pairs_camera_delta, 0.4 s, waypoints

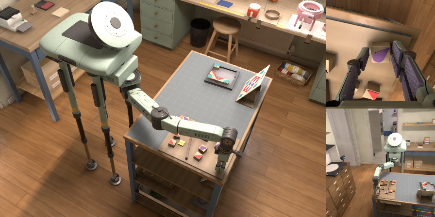R 302 292 1627, -2 66 75, -29 72 -63, 44. Base. Camera 1455, 2 -66 -75

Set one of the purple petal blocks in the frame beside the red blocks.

position x=+0 y=+2 z=+3 rotation rx=+0.0 ry=+0.0 rz=-0.1 grip=-13 | base forward=+0 left=+0 turn_left=+0.0
